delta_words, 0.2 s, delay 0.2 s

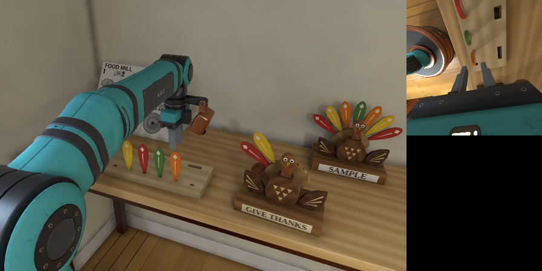R -66 434 748, 1 100 0, 32 0 95, 30. Camera 606, 2 48 88, 100 -4 0

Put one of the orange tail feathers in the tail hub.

R left 1 down 8 near 1 tipleft 1
